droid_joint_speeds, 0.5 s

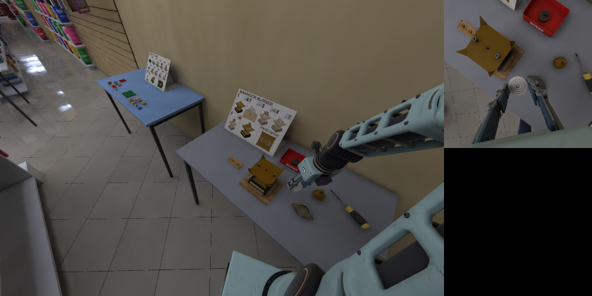R joints 27 11 22 133 4 27 143, 410 -15 197, 17 9 -98, 46 -89 0, 46. Torso joints 412. Base. Camera -4 162 750, 66 23 -72, 34 -94 0

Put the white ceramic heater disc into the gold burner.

[-0.53, 0.37, 0.02, -0.46, -0.41, 0.08, 0.61, 0.68, 0.000, 0.000, 0.000, 0.000]
